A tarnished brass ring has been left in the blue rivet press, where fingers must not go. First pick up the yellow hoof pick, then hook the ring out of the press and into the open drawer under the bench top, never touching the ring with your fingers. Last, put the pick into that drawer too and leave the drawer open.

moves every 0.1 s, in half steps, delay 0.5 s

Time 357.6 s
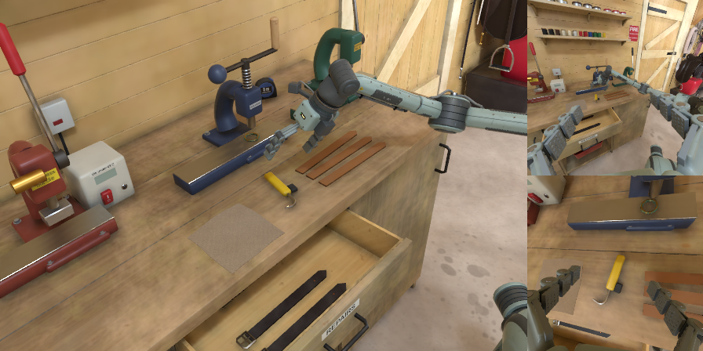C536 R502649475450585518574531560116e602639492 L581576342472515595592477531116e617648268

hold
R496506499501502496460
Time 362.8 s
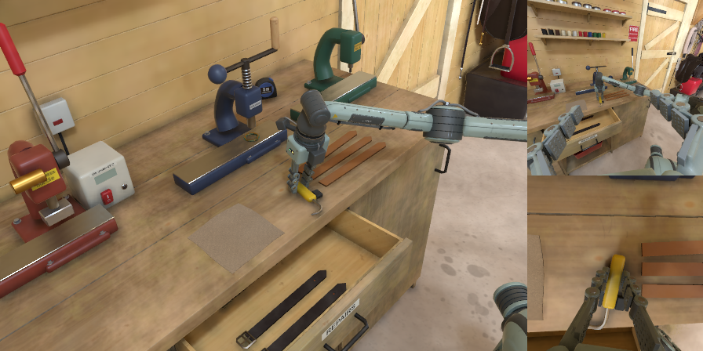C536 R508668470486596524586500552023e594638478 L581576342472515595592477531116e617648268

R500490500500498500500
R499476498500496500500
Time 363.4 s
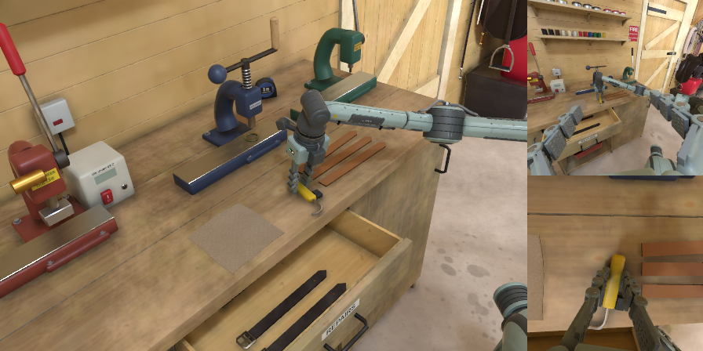C536 R508668470486596524586500552023e594638478 L581576342472515595592477531116e617648268

R479466494509456508500
R475474494510448511500
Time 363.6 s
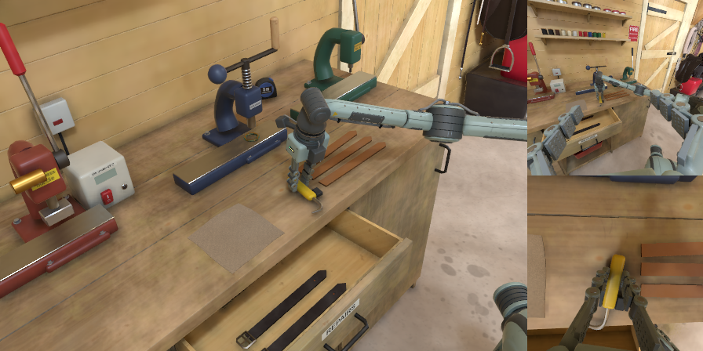C536 R508667470485596523585500553023e594637478 L581576342472515595592477531116e617648268

R473480494511446513500
R473482494512446511500
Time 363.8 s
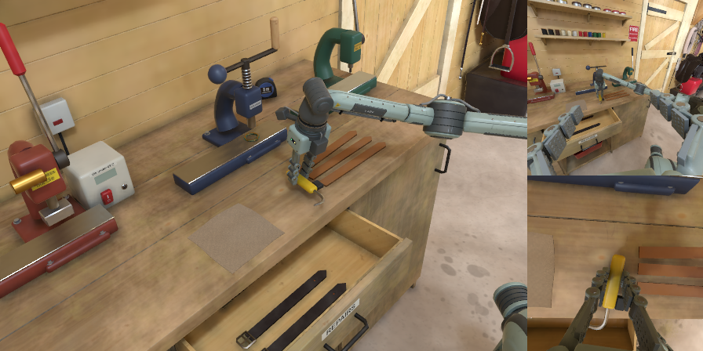C536 R508659469483596523582501558023e594634479 L581576342472515595592477531116e617648268

R470482498515446512500
R468480498515446514500
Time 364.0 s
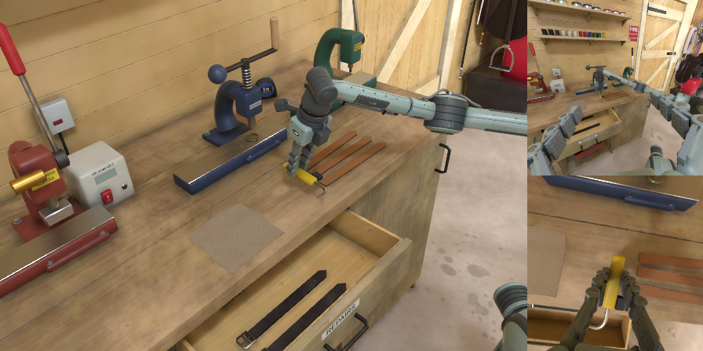C536 R507654468478595523573501568023e594631479 L581576342472515595592477531116e617648268

R466482501517448513500
R465482501520450515500
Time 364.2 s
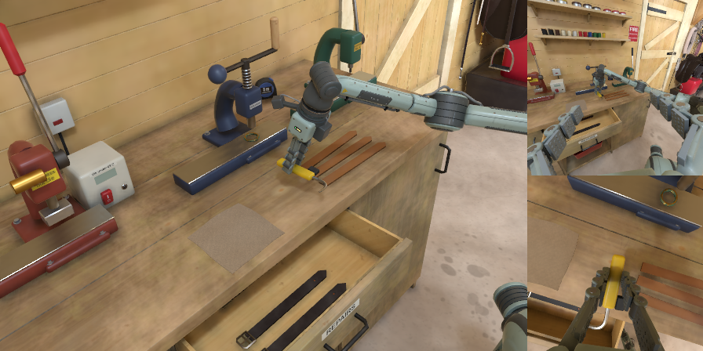C536 R505651468472593522563501578023e595630481 L581576342472515595592477531116e617648268

R464482506522450516500
R465482508525450517500
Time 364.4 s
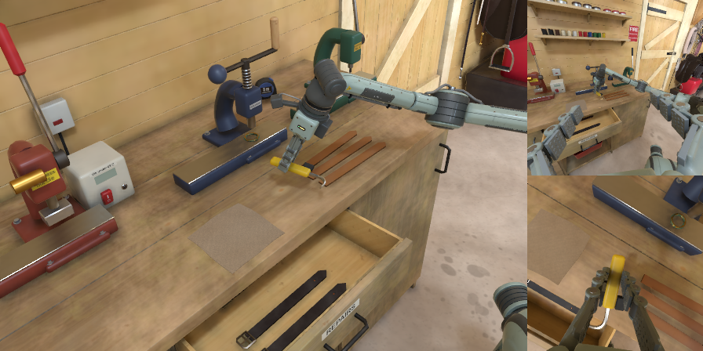C536 R501649467462591518541499591023e596630483 L581576342472515595592477531116e617648268

R461484509525452519500
R458484512527454518500
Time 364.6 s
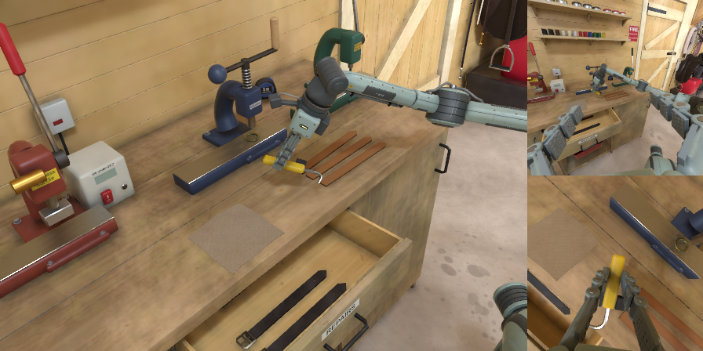C536 R498646467454587515522495598023e597630485 L581576342472515595592477531116e617648268

R454484515530454520500
R454484515530456521500
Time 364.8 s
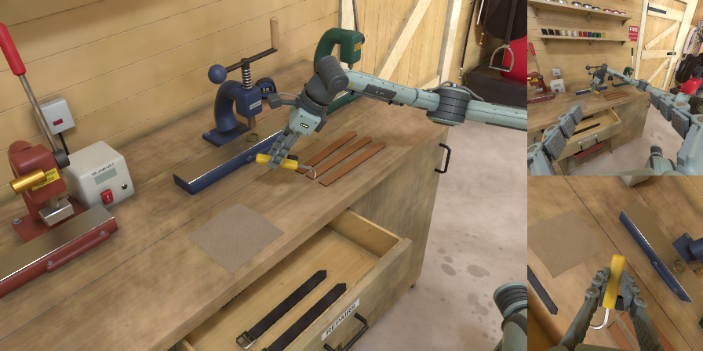C536 R494645467447584512503488599023e598630487 L581576342472515595592477531116e617648268

R452484520532458521500
R449484524535460522500
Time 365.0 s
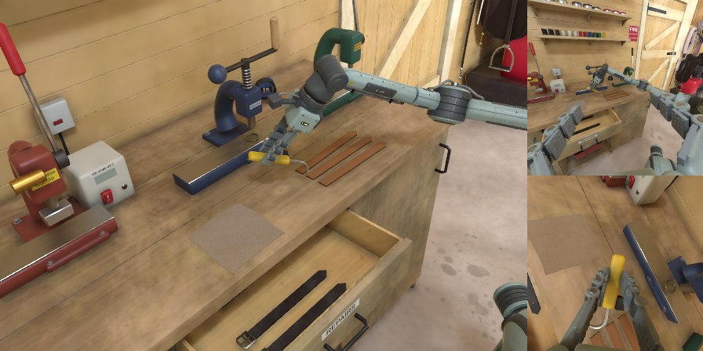C536 R490643468440579508485479597023e599630488 L581576342472515595592477531116e617648268

R446484522535462524500
R447484524536462526500
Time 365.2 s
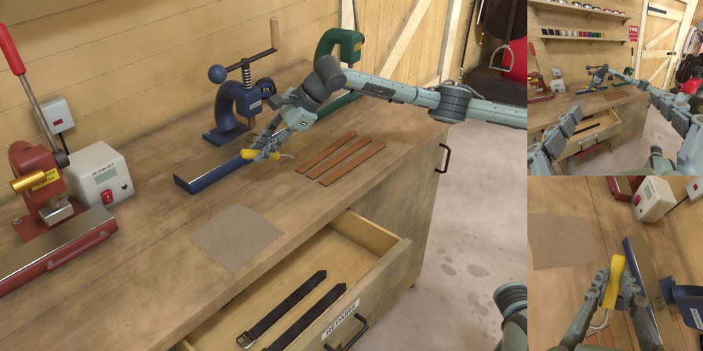C536 R485641469433574505470468590023e600631489 L581576342472515595592477531116e617648268

R448484526535464524500
R451486525533468523500
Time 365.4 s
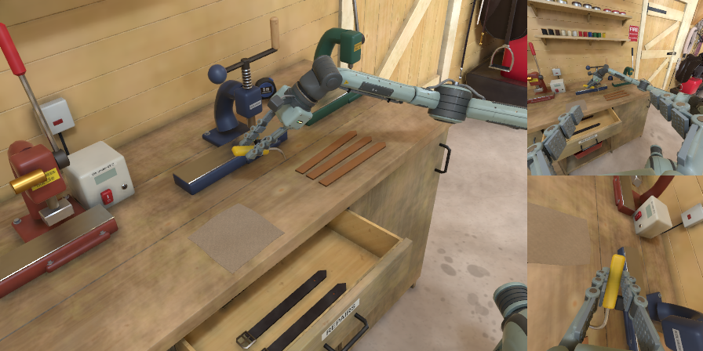C536 R481640471429570502461458582023e600631490 L581576342472515595592477531116e617648268

R463490515525476517500
R476492510515486512500
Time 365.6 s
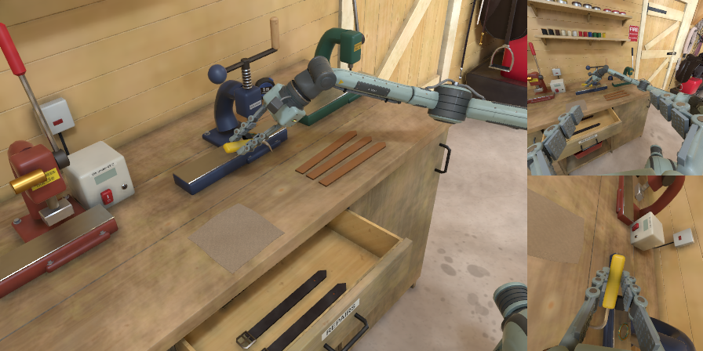C536 R474637474422563498452442566023e600631489 L581576342472515595592477531116e617648268

R489494506508494506500
hold
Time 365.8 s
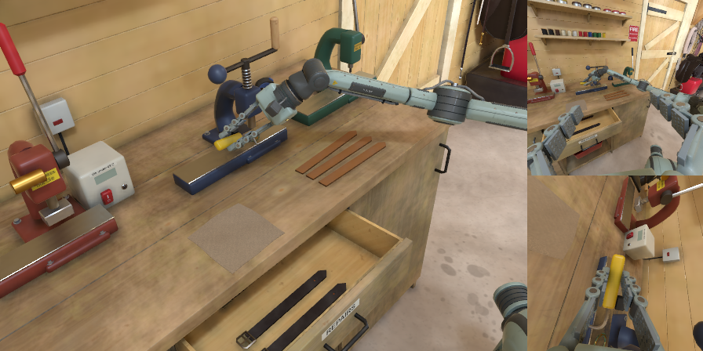C536 R468636476417556494449430550023e599631488 L581576342472515595592477531116e617648268

hold
hold
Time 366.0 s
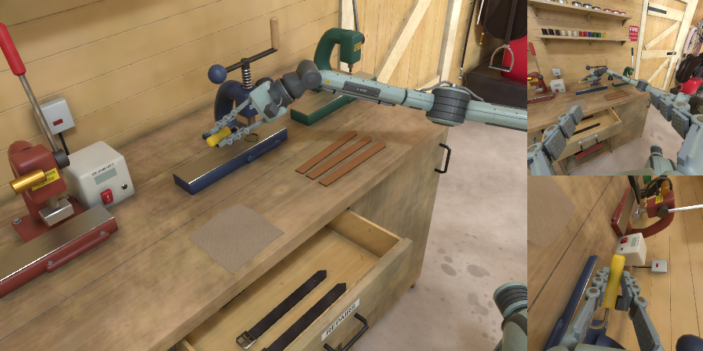C536 R463634479414550490450420534023e597630484 L581576342472515595592477531116e617648268

hold
R506508504500498500500
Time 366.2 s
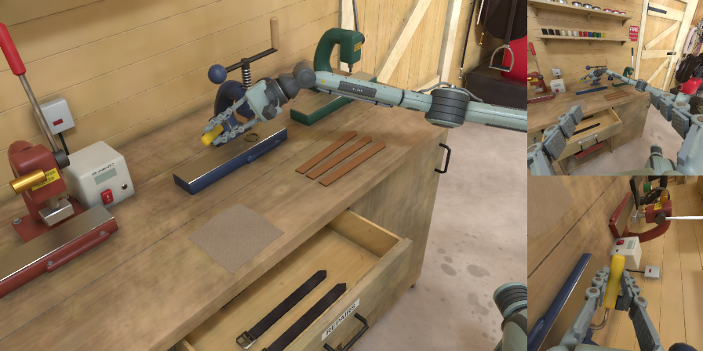C536 R460634480412546488452416526023e595629482 L581576342472515595592477531116e617648268

R512518511500496500500
R522534522499492503500
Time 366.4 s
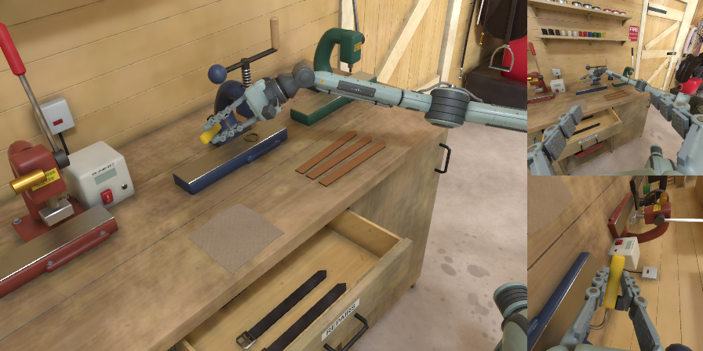C536 R460633480412546488452415524023e595629481 L581576342472515595592477531116e617648268

R532544532499490503500
R538550538501490502500
R537544536501490502500
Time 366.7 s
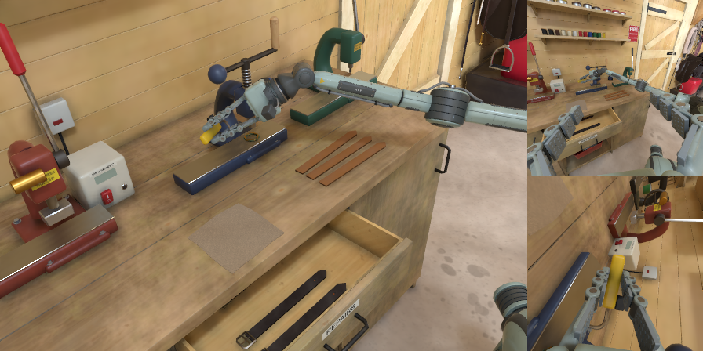C536 R460633480412546488452416524023e595629481 L581576342472515595592477531116e617648268

R530530534501492502500
R525516532
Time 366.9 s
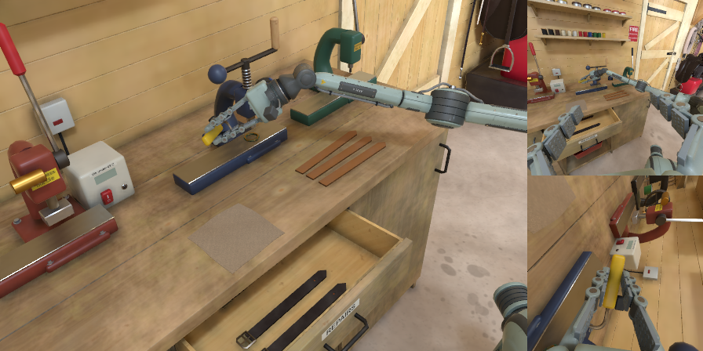C536 R461635482412546487452415524023e596630484 L581576342472515595592477531116e617648268

R520512527
R514510523
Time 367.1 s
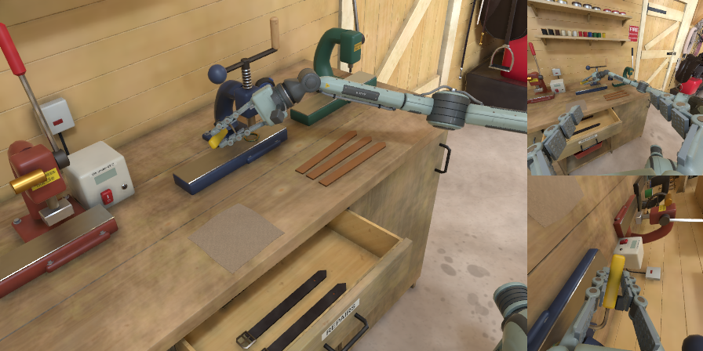C536 R464640485412545483452415522023e600635489 L581576342472515595592477531116e617648268

R506512511
R496512499498502501500
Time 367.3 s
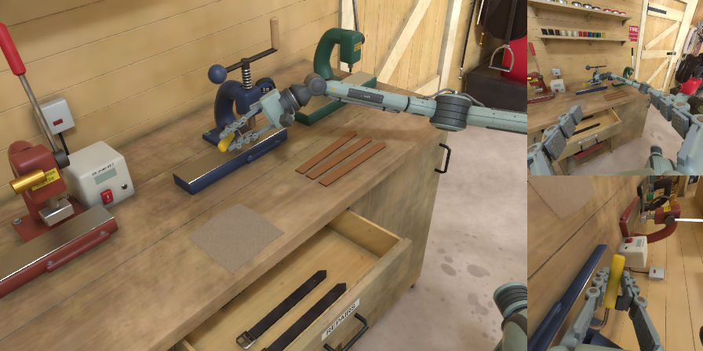C536 R469645489412544481452414520023e604640495 L581576342472515595592477531116e617648268

R478506484497504503500
R466498475495504504500
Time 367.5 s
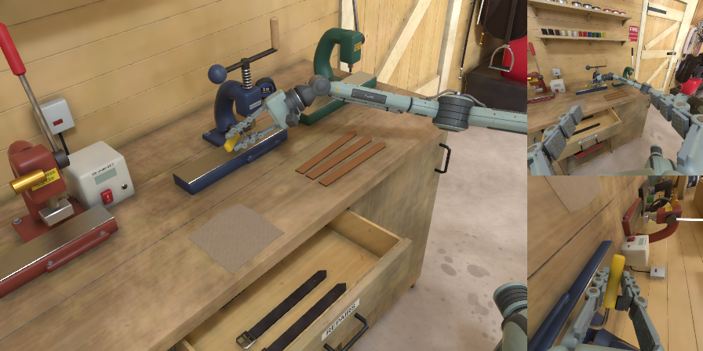C536 R471647492413544479452414519023e607642498 L581576342472515595592477531116e617648268

R461490471492506507500
R461488473487510511500
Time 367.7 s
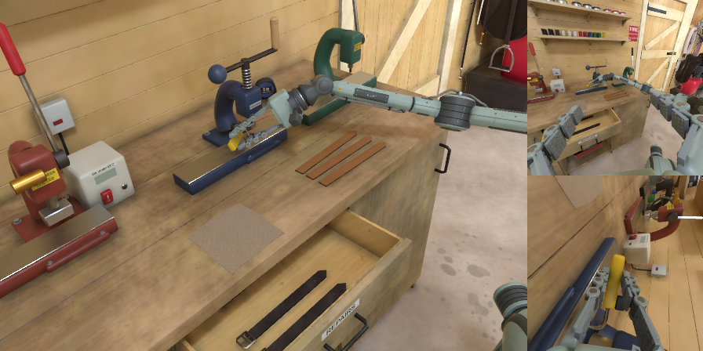C536 R473648495413544479452414519023e609643500 L581576342472515595592477531116e617648268

R461484479482514515500
R461480484477516518500
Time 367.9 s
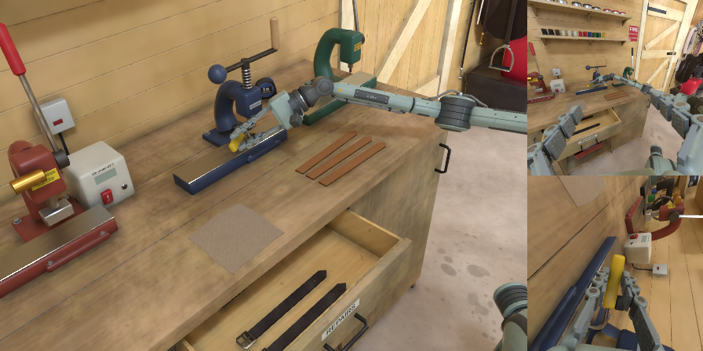C536 R473650495412544479452414520023e609644500 L581576342472515595592477531116e617648268

R463480483475516521500
R463482483475516521500
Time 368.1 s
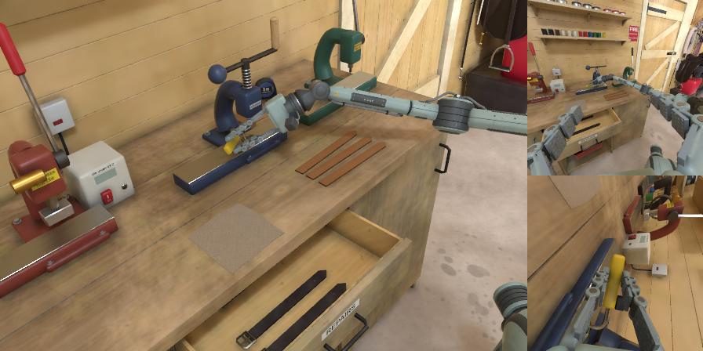C536 R469649492412542480454414522023e606643496 L581576342472515595592477531116e617648268

R463482485475518521500
R468482486475518519500
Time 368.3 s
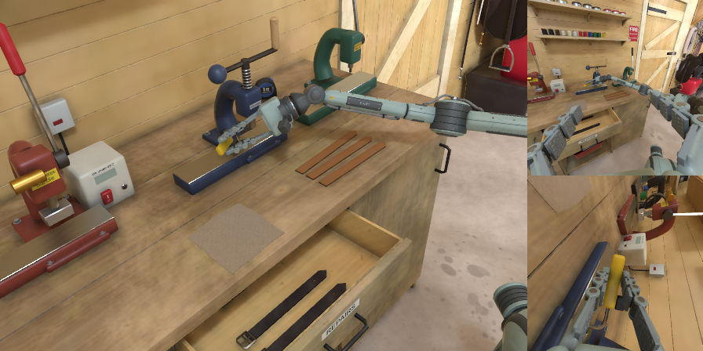C536 R465648489409538481458414528023e603643493 L581576342472515595592477531116e617648268

R478486484479514518500
R488488483484510514500
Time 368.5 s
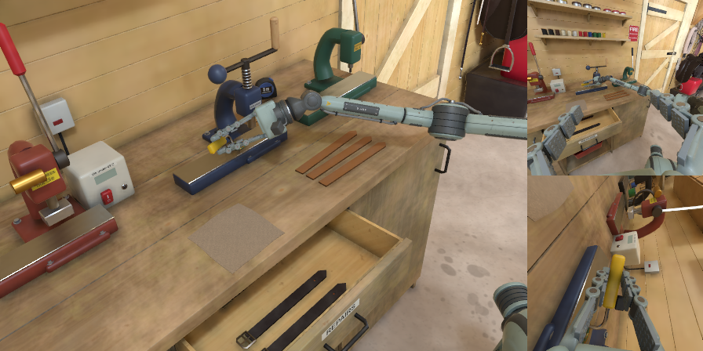C536 R462647488407532482463414535023e601644490 L581576342472515595592477531116e617648268

R505494477492506507500
R520498472497502503500
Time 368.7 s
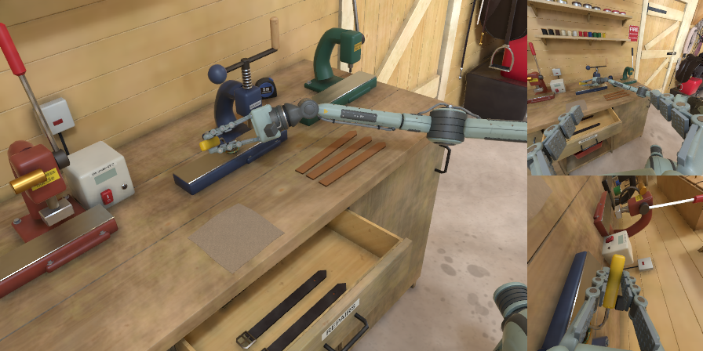C536 R456644486403521486475416548023e599645486 L581576342472515595592477531116e617648268

R525500475
R522500478
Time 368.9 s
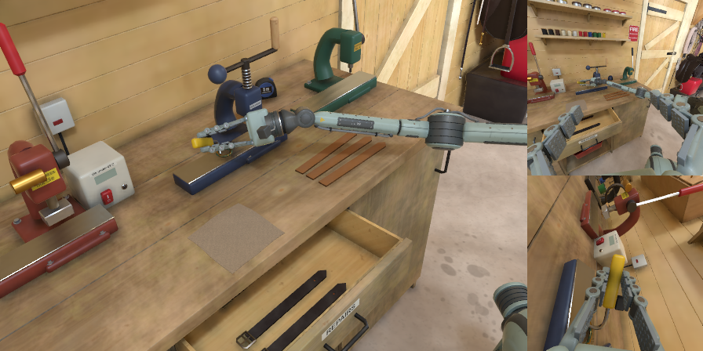C536 R453642484401513492484419557023e597646483 L581576342472515595592477531116e617648268

R516504480
R510506486498500501500
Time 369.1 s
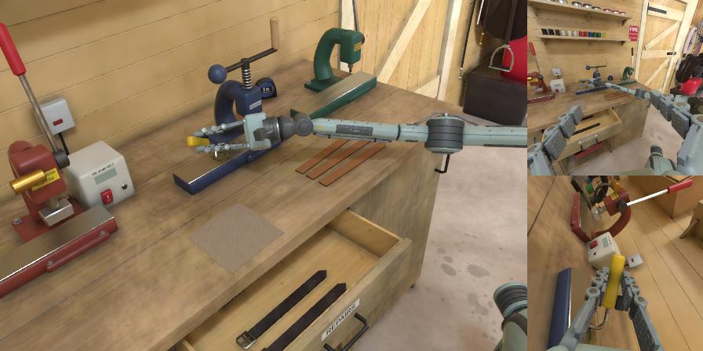C536 R451641483401508494490422562023e597647481 L581576342472515595592477531116e617648268

R506508492491500499500
R501506496482500498500
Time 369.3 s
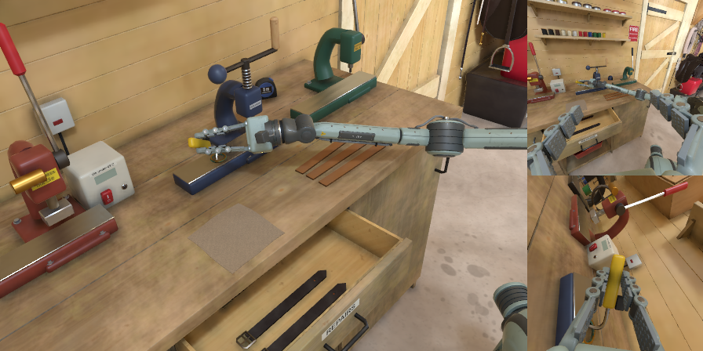C536 R452641480400506496492423563023e598651482 L581576342472515595592477531116e617648268

R498504501473500496500
R498502507467500496500
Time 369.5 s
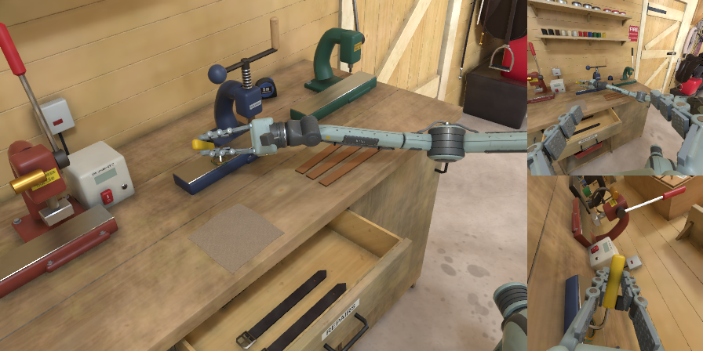C536 R456641477400506496493423564023e600655483 L581576342472515595592477531116e617648268

R499496515463500498500
R498494520463500496500
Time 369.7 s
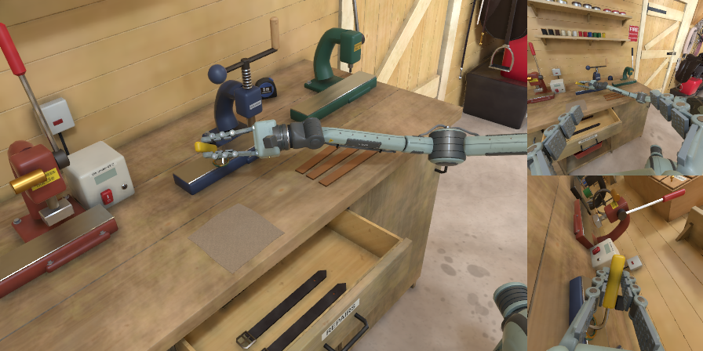C536 R457641475400506496493423564023e601658483 L581576342472515595592477531116e617648268

R497492522465500495500
R498494524465500495500
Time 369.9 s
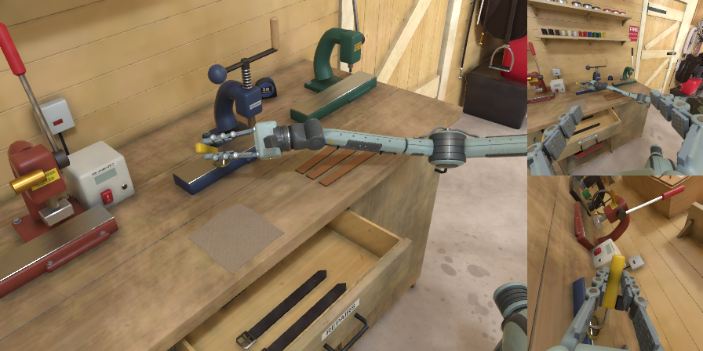C536 R457642475400506496492428569023e601659482 L581576342472515595592477531116e617648268

R498494524465500497500
R498494526463500498500
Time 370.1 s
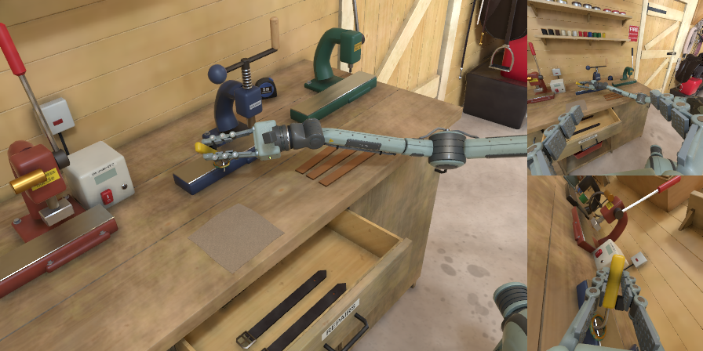C536 R457642475400507495491437577023e600659482 L581576342472515595592477531116e617648268

R498496526463500496500
R498498526465502495500
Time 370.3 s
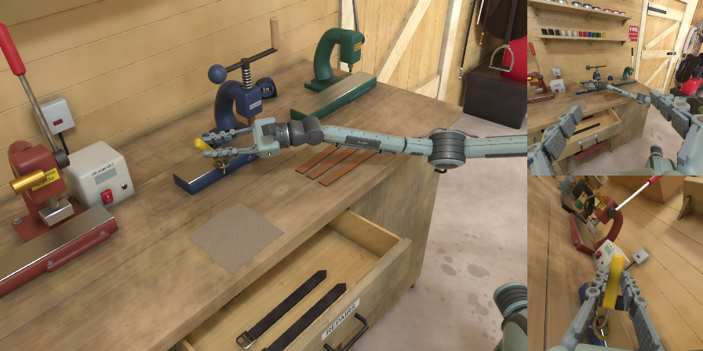C536 R457642477401508494491449586023e600658482 L581576342472515595592477531116e617648268

R499494523465502497500
R500488519465500497500
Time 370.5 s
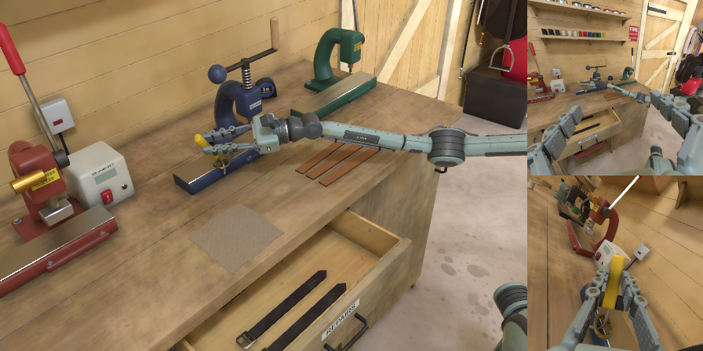C536 R456641480401509492489461592023e600657482 L581576342472515595592477531116e617648268

R507480515465500495500
R512472511465500495500
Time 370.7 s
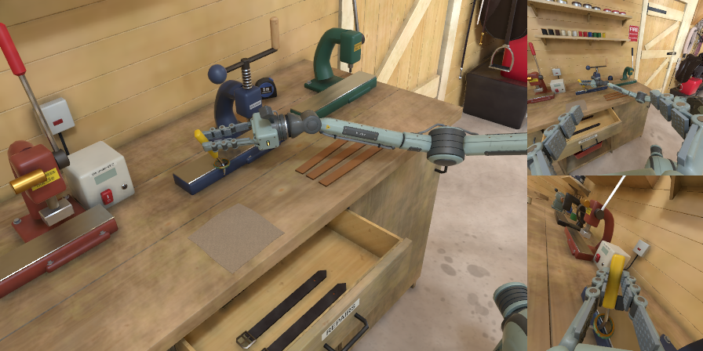C536 R456640483401509491489475596023e599656482 L581576342472515595592477531116e617648268

R513470508467500496500
R513472506470500498500
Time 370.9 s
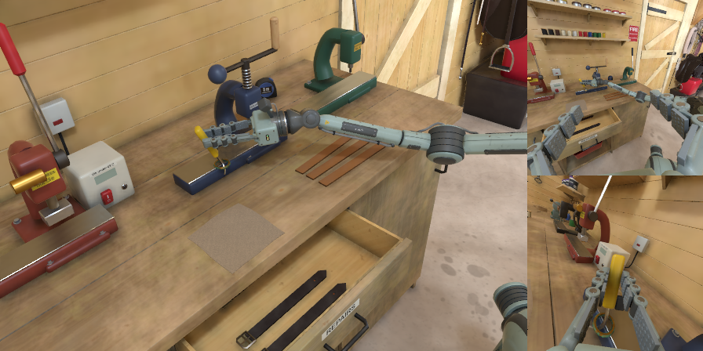C536 R456640485401509490489489599023e599654482 L581576342472515595592477531116e617648268

R509480503477500499500
R505488503485500499500
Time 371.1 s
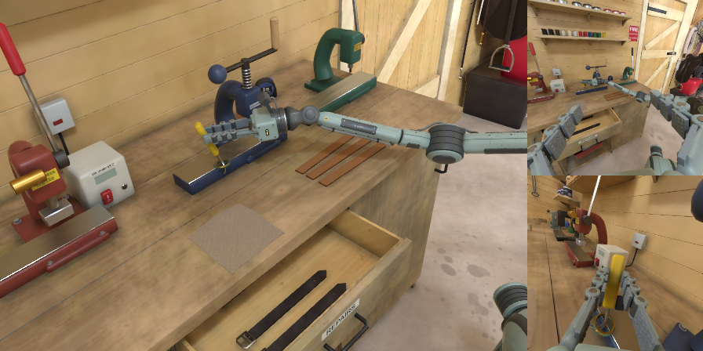C536 R456639488401509489489502599023e598653482 L581576342472515595592477531116e617648268

hold
R500498500498500501500
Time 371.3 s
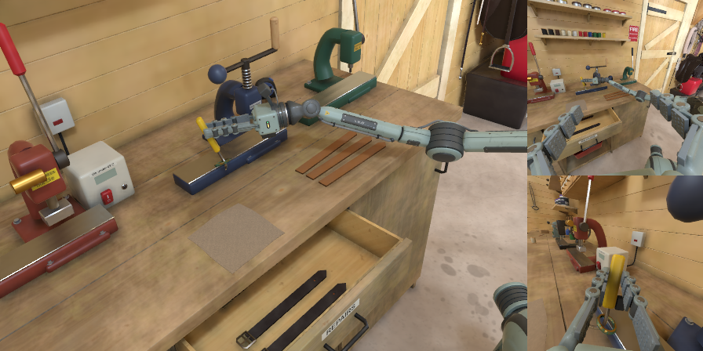C536 R457636489401509488489516598023e599653483 L581576342472515595592477531116e617648268

hold
hold
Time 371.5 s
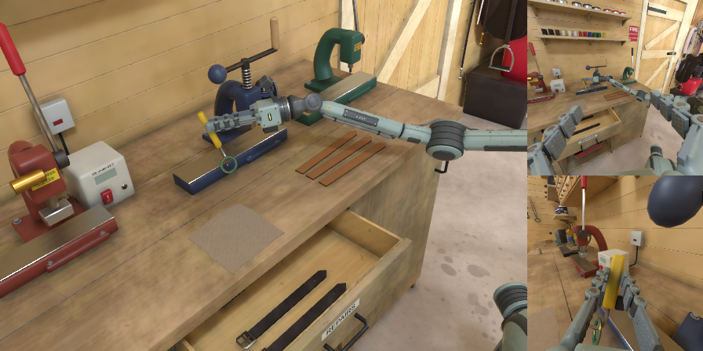C536 R459633490401509487489527596023e599652484 L581576342472515595592477531116e617648268

hold
hold
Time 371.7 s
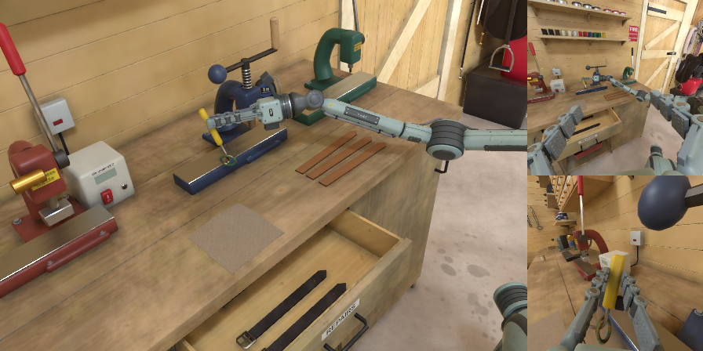C536 R459632490401509486490533594023e600652484 L581576342472515595592477531116e617648268

hold
hold
